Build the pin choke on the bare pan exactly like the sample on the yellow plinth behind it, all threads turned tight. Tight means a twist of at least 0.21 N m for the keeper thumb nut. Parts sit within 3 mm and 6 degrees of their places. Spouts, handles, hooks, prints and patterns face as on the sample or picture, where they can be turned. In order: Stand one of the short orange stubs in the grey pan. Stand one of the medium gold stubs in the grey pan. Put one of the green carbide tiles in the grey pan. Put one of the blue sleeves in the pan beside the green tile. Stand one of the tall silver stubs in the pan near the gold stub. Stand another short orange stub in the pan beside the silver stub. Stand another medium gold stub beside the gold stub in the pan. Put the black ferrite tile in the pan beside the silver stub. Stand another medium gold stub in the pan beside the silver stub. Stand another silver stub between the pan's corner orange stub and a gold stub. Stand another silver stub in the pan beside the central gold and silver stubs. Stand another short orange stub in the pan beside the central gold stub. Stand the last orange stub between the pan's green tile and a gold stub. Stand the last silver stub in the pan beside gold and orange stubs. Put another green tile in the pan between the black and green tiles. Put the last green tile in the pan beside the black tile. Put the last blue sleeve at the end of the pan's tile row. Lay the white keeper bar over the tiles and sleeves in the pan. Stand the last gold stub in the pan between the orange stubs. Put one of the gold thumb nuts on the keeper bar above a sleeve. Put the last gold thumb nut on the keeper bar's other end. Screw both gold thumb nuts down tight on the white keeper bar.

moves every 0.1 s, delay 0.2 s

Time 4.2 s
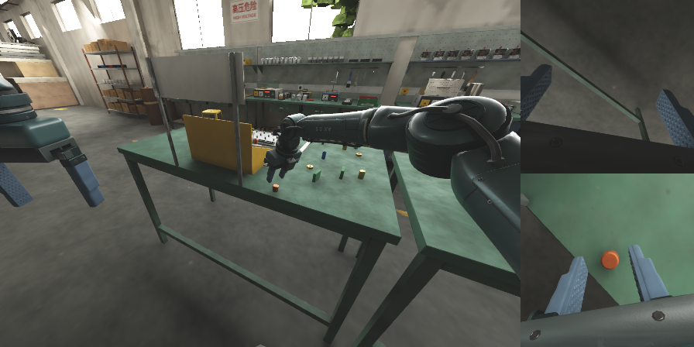C530 R515584384481594529585501553045e566520306 L420547307500600499400500500110e374520255 E500530

hold
R500507499499500500492
R501514497
R501518498
R500518499
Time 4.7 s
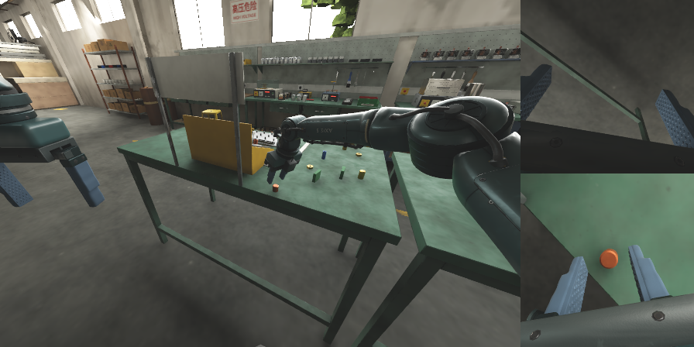C530 R516587384482594528585501553037e566521307 L420547307500600499400500500110e374520255 E500530

R500515500
R500509500
R500504500
hold
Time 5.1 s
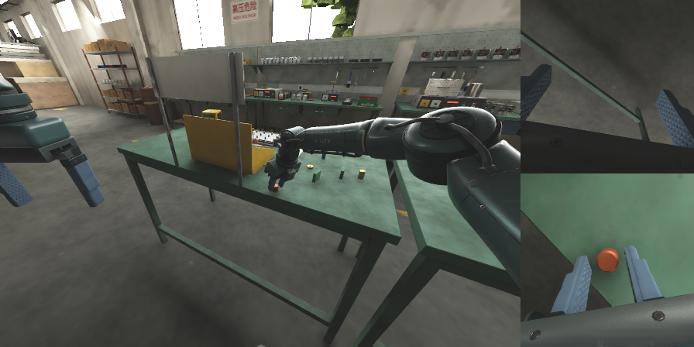C530 R516593384482594528585501553037e566523308 L420547307500600499400500500110e374520255 E500530

R500501500
R500500500500500500464
R500500500
hold
